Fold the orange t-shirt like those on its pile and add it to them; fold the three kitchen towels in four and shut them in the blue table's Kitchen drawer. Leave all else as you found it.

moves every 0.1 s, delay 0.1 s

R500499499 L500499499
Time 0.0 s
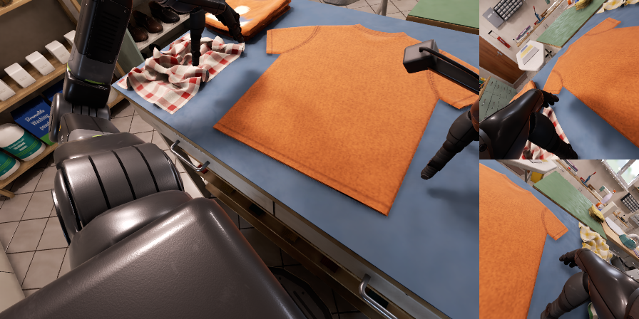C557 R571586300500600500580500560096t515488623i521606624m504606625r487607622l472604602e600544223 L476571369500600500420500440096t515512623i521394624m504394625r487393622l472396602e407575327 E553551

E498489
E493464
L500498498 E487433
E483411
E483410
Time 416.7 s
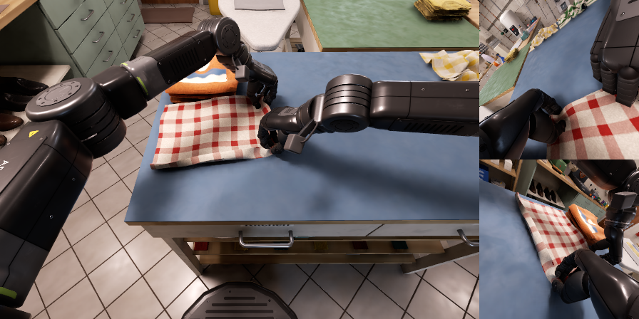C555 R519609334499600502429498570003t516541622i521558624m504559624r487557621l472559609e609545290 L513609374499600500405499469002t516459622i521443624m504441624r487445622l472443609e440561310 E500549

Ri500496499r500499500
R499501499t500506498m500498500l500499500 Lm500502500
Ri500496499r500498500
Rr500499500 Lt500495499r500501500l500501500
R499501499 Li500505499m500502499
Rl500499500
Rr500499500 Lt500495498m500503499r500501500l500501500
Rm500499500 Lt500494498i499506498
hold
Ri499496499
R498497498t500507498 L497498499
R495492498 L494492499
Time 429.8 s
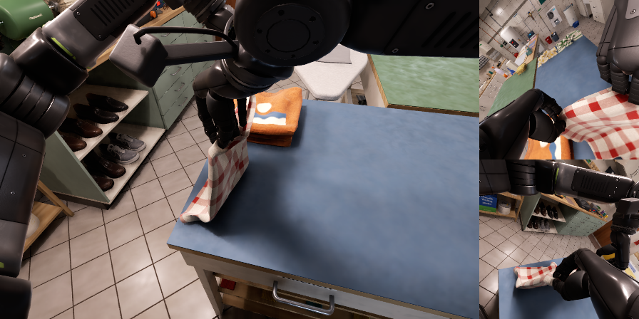C546 R492559314500600500449500586000t516543623i521557625m504555625r487551622l473553609e583512277 L502559355500600500400500503000t516459623i521444625m504443625r487448622l472446609e421542318 E514540

R518517494e517507496 L518517494e506505503
R519517494e518507495 L518517494
R519518493e518508495 L519517494
R518519494 L519518494
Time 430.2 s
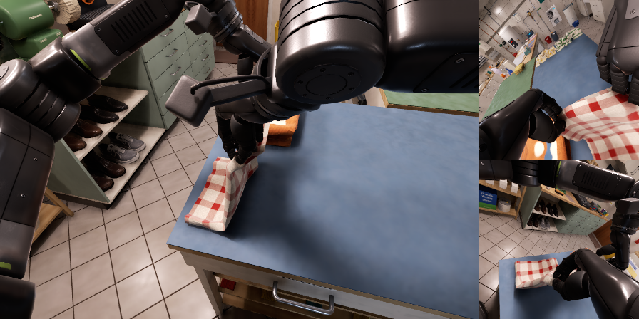C546 R499566313500600500449500586000t516543623i521557625m504555625r487551622l473553609e589515275 L509566353500600500400500503000t516459623i521444625m504443625r487448622l472446609e423545319 E514540

R519520494 L520519494
R520519494 L519519494
R520519493 L520520494
R520519494 L520519494
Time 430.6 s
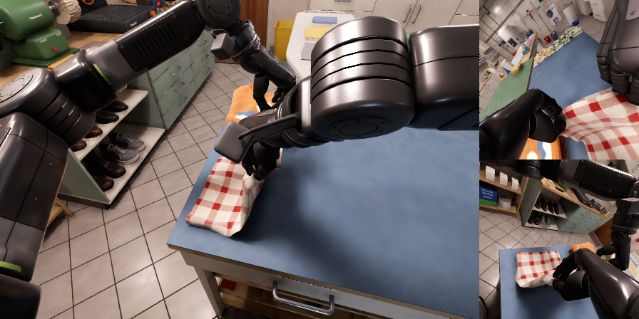C546 R506574311500600500449500586000t516543623i521557625m504555625r487551622l473553609e596519273 L516574351500600499400500503000t516459623i521444625m504443625r487448622l472446609e427548320 E514540

R519519494 L519518494
R513513496 L513512496
hold
hold
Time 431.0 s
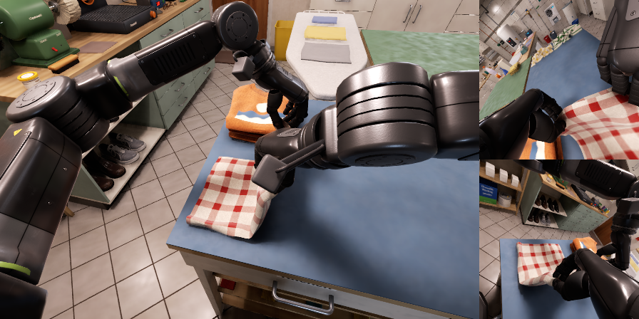C546 R511579309500600500449500586000t516543623i521557625m504555625r487551622l473553609e601523271 L522580350500600500400500503000t516459623i521444625m504443625r487448622l472446609e430551321 E514540

hold
hold
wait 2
R500499500 L499499500
hold
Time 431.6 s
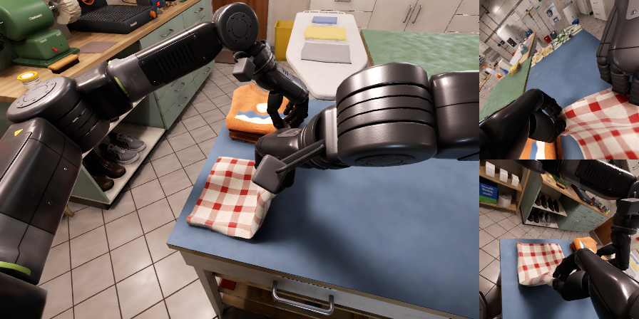C546 R511579309500600500449500586000t516543623i521557625m504555625r487551622l473553609e601523271 L522580350500600500400500503000t516459623i521444625m504443625r487448622l472446609e430551321 E514540

hold
hold
R494499499500498500500 L495499500
R489500499500496500500 L489499500
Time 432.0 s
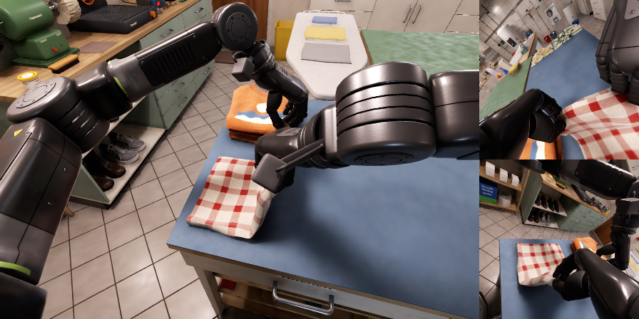C546 R511579310500600500448500585000t516543623i521557625m504555625r487551622l473553609e601523272 L521580350500600500400500503000t516459623i521444625m504443625r487448622l472446609e429551321 E514540

R484500500500494500500e489499508 L484500500
R484500501500494500500e490498507 L484500500
R484500501500493500500 L485500500
R486501500500494500500 L486500500
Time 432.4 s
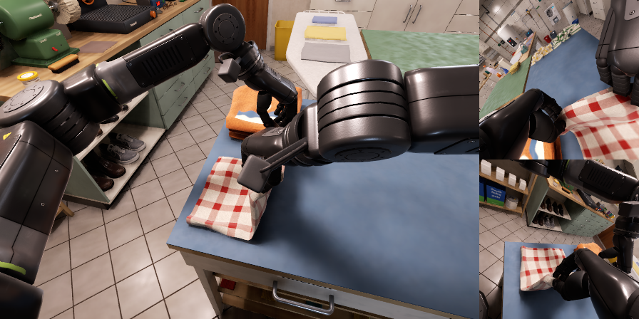C546 R505580310501600500441500581000t516543623i521557625m504555625r487551622l473553609e597523275 L515580350501600500400501503000t516459623i521444625m504443625r487448622l472446609e425552320 E514540

R486502500500495501500 L486501500501501500500
R485502501500495501500 L485502501e488500497
R485504501500495500500 L485504501
R485506501500495500500 L485506501
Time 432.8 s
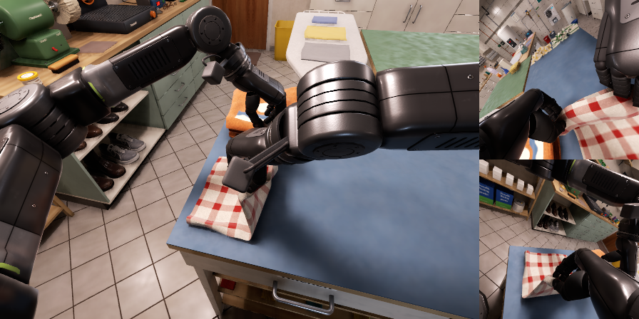C546 R499581311500600500436500576000t516543623i521557625m504555624r487551622l473553609e592524278 L509581351501600500400501504000t516459623i521444625m504443625r487448622l472446609e419552319 E514540

R486508501501496500500 L486507501
R486509501501496500500 L486509501500501500500
R486511500500495500500 L486511501
R486512501500495501500 L485512501
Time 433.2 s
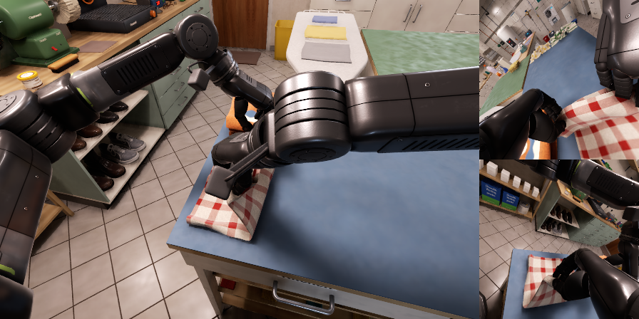C546 R493585312501600500431500572000t516543623i521557625m504554624r487551622l473553609e588526282 L504585352501600500400501505000t516459623i521444625m504443625r487448622l472446609e415555317 E514540

R486514501500495501500 L485513501
R486515501500496500500 L486515501
R485517501500496500500e486507510 L486516501500501500500
R486517501500496500500 L486518502
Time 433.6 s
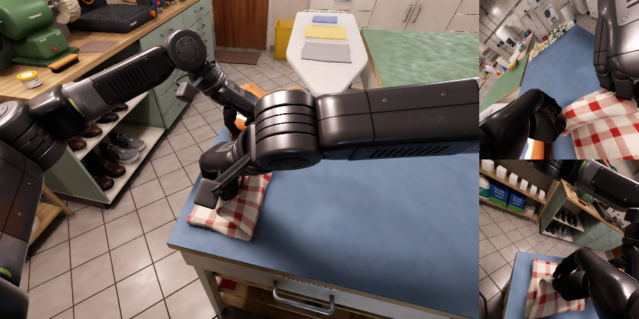C546 R487591313500600500427500568000t516543623i521557625m504554624r487551622l473553609e583530285 L498591353501600500400501505000t516459623i521444625m504443625r487448622l472446609e410558315 E514540

R486519501500495500500 L486519502
R486520501500495500500 L486521501
R486521502501495501500 L486521501500501501500
R486523501501496501500 L486522502e492506495
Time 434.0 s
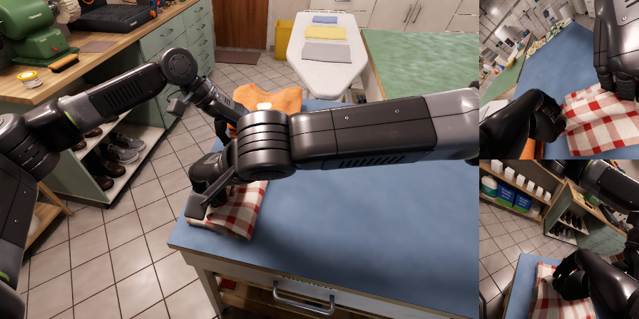C546 R482599314500600500423500563000t516543623i521557625m504554624r487551622l473553609e578535289 L492599354501600500400501506000t516459623i521444625m504443625r487448622l472446609e406562313 E514540

R486524501500496500500 L487523502
R487522501500496500500 L487522502
R492515500500497500500 L491515501
hold
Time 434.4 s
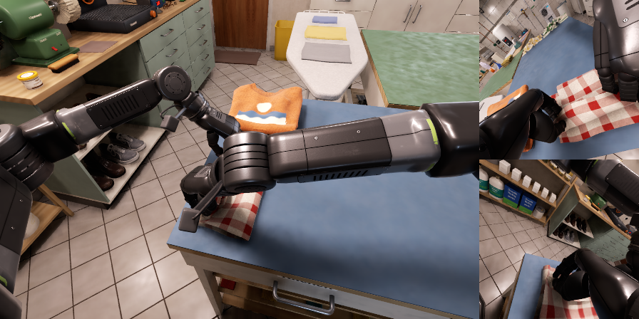C546 R477608315500600500419500559000t516543623i521557625m504554624r487551622l473553609e573541291 L487608355500600500400500507000t516459623i521444625m504443625r487448622l472446609e404565311 E514540

Ri499493498
hold
R501500499
hold
hold
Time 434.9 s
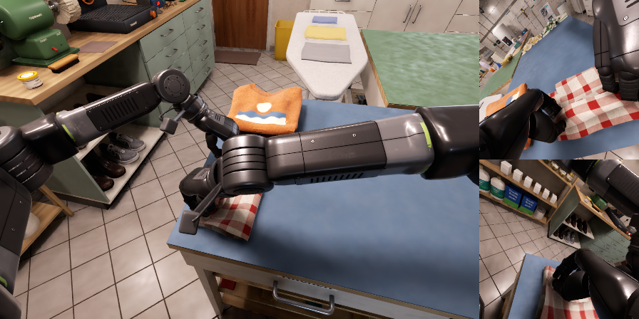C546 R477608315500600500419500559000t516542623i521556625m504554624r487551622l473553609e573541292 L487608355500600500400500507000t516459623i521444625m504443625r487448622l472446609e404565311 E514540

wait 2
R500500499500499500500t500507498 L499500499t500494498
R498501500t500501499i500497499m500502500r500504500l499503500 L498500499t500495499i500505499
R497502500500498500500t499495501i500501500m500504501r500507500l500506500 L497501500t500498499i500503499m501501500r500498500l500498500
R497502500t500493501i500502500m500505501r500508500 L497500500t499504501i500499500m500498500r500494500l500494500
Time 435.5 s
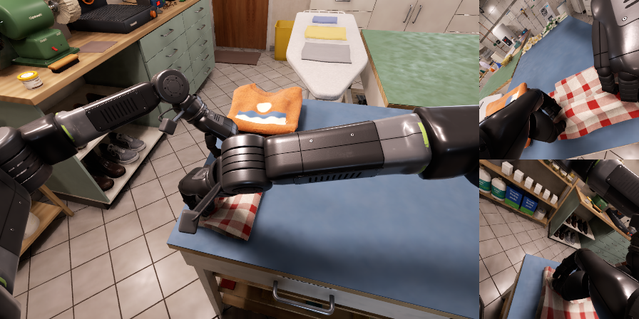C546 R476608315500600500418500558000t515540623i521556625m504555624r487554621l472556609e572542292 L486608355500600500400500507001t516459623i521444625m504443625r487447622l472445609e403565310 E514540

R497501500500498500500t500490501i500506500m500507501r500508500l500506500 L496500500t499509501i500494500m500495500r500490500l500491500
R496500500i500504500m500504501r500503500l500504500 L495500500t499507502i500495501m500496501r500493500l500494500
R495499500501499501500t501492501i500505500m500504500r500503500l500505500 L495500500t500507501i500494501m500495501r500494500l500494500
R494499500501499501500t501493501r500503500l500504500 L494499501500501501500
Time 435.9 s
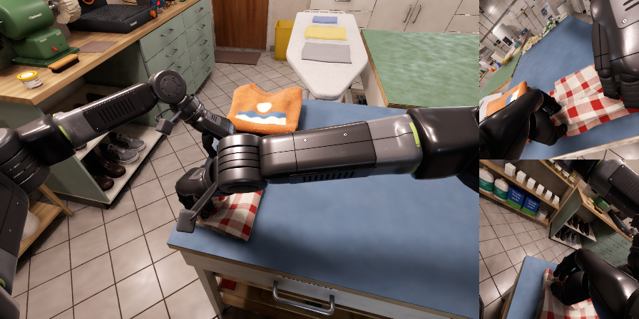C546 R474609316500600500417500556015t515532624i521562625m504561625r487561621l473563609e571542292 L484609355500600500400500507014t515467624i521438626m504439625r487438622l472437609e402565310 E514540

R493499500501499501500t501494501i500501500 L494498501t500503500l500497500
R493499500501499501500t501495500i500501500m500502500r500502500l500502500 L493498501500500502500r500499500
R492499501501499502500r500501500 L492499501i500499500m500499500r500499500l500499500
R491499502i500501500r500502500l500502500e493499501 L491499501t500502500m500498500r500498500l500498500
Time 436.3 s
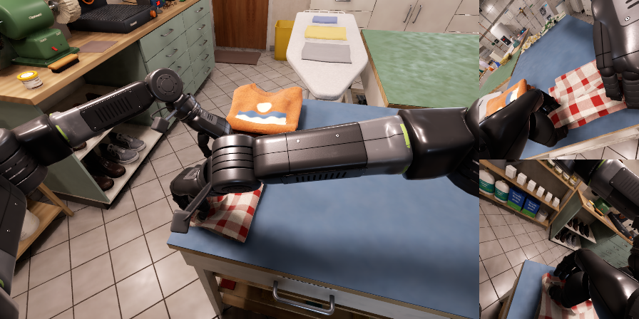C546 R471609316499600501416498555023t515525624i521564625m504564625r487564621l472566609e569543293 L481609356498600500400498507019t515470624i521436626m504436626r487436622l472434609e402565309 E514540

R491499502501499501500i500501500m500501500 L491499501500500501500i500499500
R491499501501499501500i500502500m500501500l500502500 L490498501501500502500i500498500l500498500
R491500501t500501500i500501500m500501500r500501500e494507502 L491499501i500499500r500499500
R491499501501499502500i500502500m500502500r500501500l500502500e494513503 L492499501t500501500i500499500m500499500r500499500
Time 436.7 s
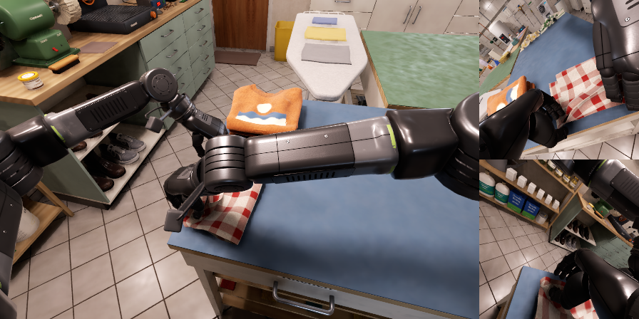C546 R467609318497600502416497554025t515525624i521565625m504565625r487566621l472568609e566544294 L477609357497600501400497507022t515472624i521434626m504435626r487434622l472432609e400565308 E514540

R492498501i500501500r500501500l500501500e496512502 L493499501500500501500
R493498501i500502500m500502500r500502500l500502500e496513502 L493497501t500502500i500498500m500498500r500498500l500498500
R494493501500500499500l500501500e494507501 L493492501500500500500
R494488500499500498500i500502500m500502500r500502500l500502500e493504501 L494488500500500498500t500502500m500498500
